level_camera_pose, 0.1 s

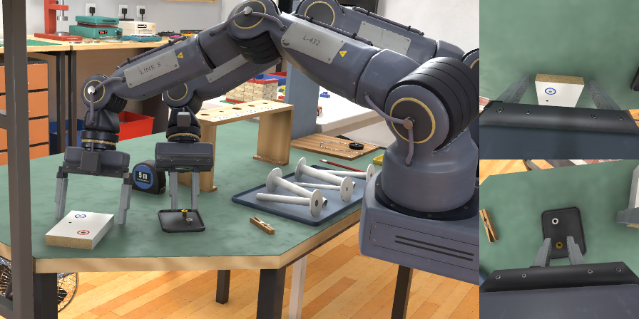R -79 395 1091, 10 84 -53, -98 1 -18, 27. L -246 406 1034, -3 94 -33, 99 0 -10, 106. Camera 422, 2 26 96, 100 -7 0
R480599523510584447402501482027 L439602508497594467599500490106

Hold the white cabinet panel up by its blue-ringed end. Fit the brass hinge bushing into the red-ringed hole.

R480599523510584447402500482000 L439602508497594467599500490066
